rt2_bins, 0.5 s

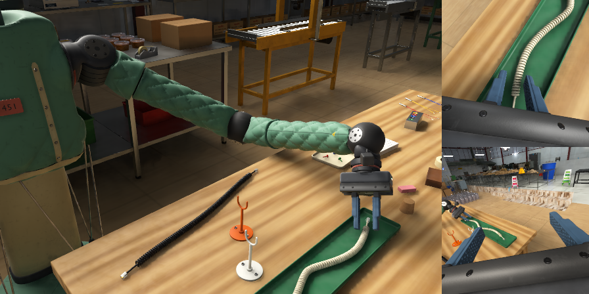R 771 -283 313, 76 64 -7, 64 -76 12, 110. L 958 456 35, 45 -56 -70, -89 -34 -31, 30. Camera 1237 -243 584, -66 59 -46, 67 74 0

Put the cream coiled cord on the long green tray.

0 128 128 128 128 128 128 0 111 148 202 129 128 128 59
